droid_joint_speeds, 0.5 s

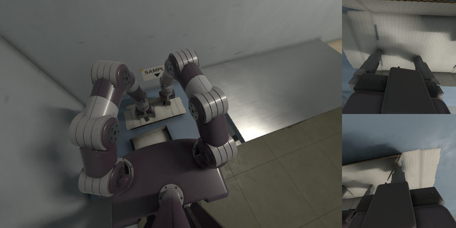R joints -12 44 26 85 1 26 6, 469 -98 24, 0 1 -100, 8 -100 -1, 0. L joints -21 41 25 99 0 15 17, 403 59 14, 0 0 -100, -6 -100 0, 94. Torso joints 733. Base. Camera 0 -15 769, 45 -11 -89, -23 -97 0

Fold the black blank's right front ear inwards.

[0.18, -0.34, 0.13, 0.36, 0.00, -0.15, -0.19, 1.00, 0.00, 0.00, 0.00, 0.00, 0.00, 0.00, 0.00, 0.00, 0.000, 0.000, 0.000, 0.000]
